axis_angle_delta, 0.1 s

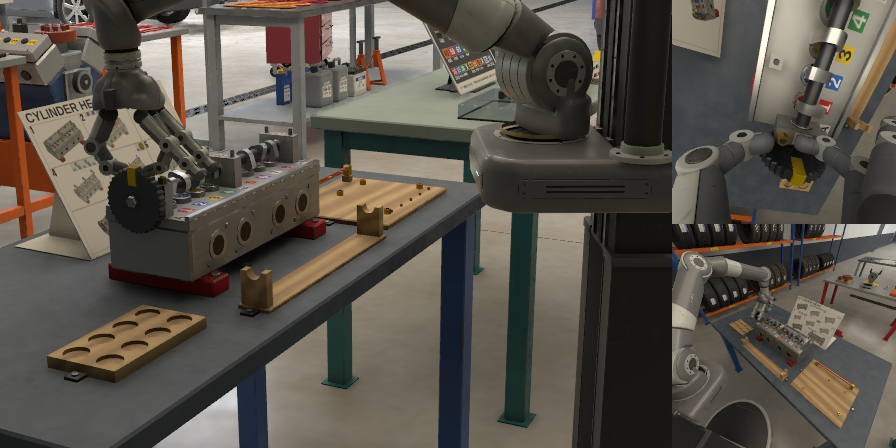R 715 -25 197, -5 2 -100, -97 23 5, 23, tips 0 -24 158, 30 123 159, 0 22 160, -30 124 158. Base. Camera 327 1646 614, 3 -96 -29, -100 -3 -1

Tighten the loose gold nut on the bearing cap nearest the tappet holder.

position: 0.0 0.0 -0.4; rotation: 0.00 0.00 1.00 19.5; gripper: 2.3; thumb: 0.0 0.0 0.0; index: 0.0 0.2 -0.2; middle: 0.0 0.1 -0.1; ring: 0.0 0.0 0.0
base: 0.0 0.0 0.0
